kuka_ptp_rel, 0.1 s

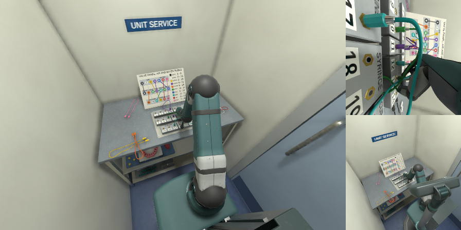R joints 14 38 121 -37 -53, 622 -154 46, 36 -58 -73, 89 44 9, 0, tips 15 35 107, 18 57 110, 6 45 63. Torso joints 639. Base. Head -19 47. Camera 14 148 741, 65 -22 -73, -32 -95 0

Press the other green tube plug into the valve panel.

PTP_REL {A1 0.05, A2 0.24, A3 -0.02, A4 -0.24, A5 -0.02}
GRIP(0.0)
